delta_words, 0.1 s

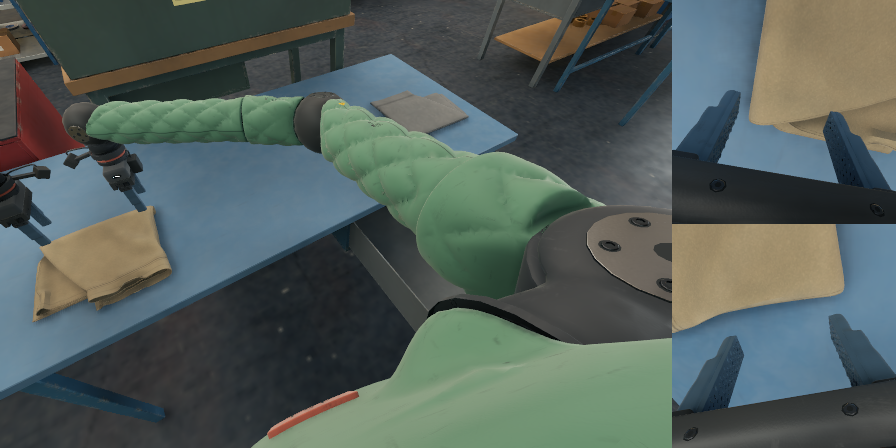R -506 609 550, 7 99 -11, -43 13 89, 71. L -720 631 458, 6 99 -10, 53 -11 -84, 69. Base. Head -33 52. Camera 1512, 1 79 61, 100 -1 0

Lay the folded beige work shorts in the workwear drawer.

R left 41 down 24 away 5 tipnear 1 ccw 3 L left 2 down 12 away 4 tipaway 0 B500500500
